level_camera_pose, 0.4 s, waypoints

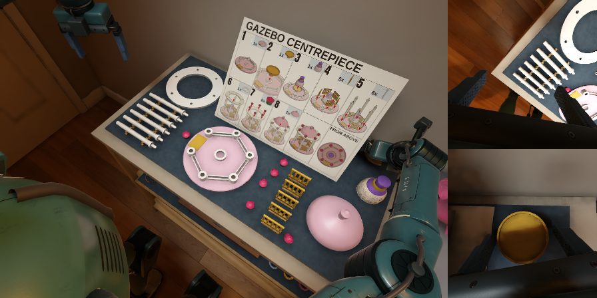R 445 606 362, 19 82 54, 94 0 -34, 92. L -316 418 553, 1 100 0, 100 -1 -8, 110. Base. Camera 647, 0 85 53, 100 0 0
R611652340519582554594500466092 L421604388501600500600499492110 B500500500

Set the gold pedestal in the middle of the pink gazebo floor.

R611652340519582554594500466070
